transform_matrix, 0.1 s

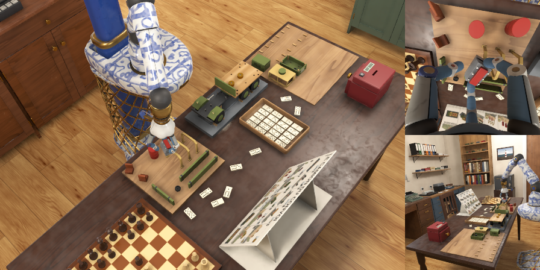R 409 -271 142, -3 -10 -99, 40 91 -10, 47, tips 0 -27 144, 31 14 146, -31 14 145. Base. Camera 1156 -805 1398, -42 42 -80, 76 65 -6
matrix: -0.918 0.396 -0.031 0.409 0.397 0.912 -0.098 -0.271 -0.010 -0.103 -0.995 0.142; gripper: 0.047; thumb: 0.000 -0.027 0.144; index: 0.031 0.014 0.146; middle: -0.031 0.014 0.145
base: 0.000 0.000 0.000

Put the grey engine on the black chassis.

matrix: -0.761 0.646 -0.057 0.399 0.648 0.757 -0.077 -0.202 -0.006 -0.095 -0.995 0.143; gripper: 0.032; index: 0.020 0.012 0.143; middle: -0.021 0.012 0.142
